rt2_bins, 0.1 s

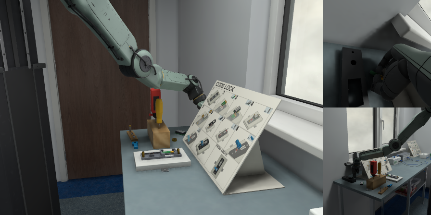R 520 481 10, 2 -2 -100, 95 -31 3, 0, tips 22 43 128, 25 66 130, 8 52 77, -14 50 69. Base. Camera 473 -617 398, -18 95 -24, 98 18 -1

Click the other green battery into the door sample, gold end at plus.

0 117 131 139 121 132 138 255 128 128 128 128 127 128 128 129 127 128 129 127 128 128 128
